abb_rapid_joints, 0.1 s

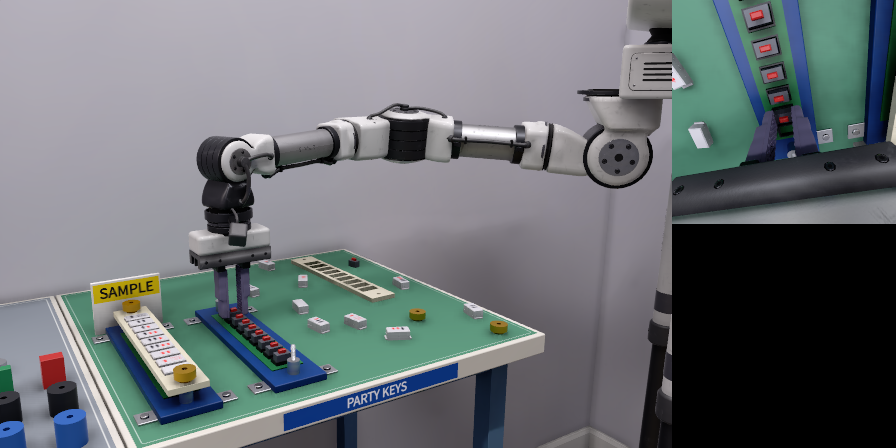R joints -9 95 -96 61 -82 87 -75, 746 416 853, -1 0 -100, 58 81 0, 19. Torso joints 581. Base. Camera 239 1177 1186, 39 -89 -22, -92 -40 -1
MoveAbsJ [-9.0,95.2,-96.1,61.2,-82.2,87.2,-74.9], vmax, fine, tool0;
g_MoveTo 18.9;
Set_torso [580.6];
Set_base [0.0,0.0,0.0];

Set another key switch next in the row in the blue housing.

MoveAbsJ [-8.9,94.9,-96.3,61.2,-82.3,86.9,-74.9], vmax, fine, tool0;
g_MoveTo 11.5;
Set_base [0.0,-0.2,0.0];
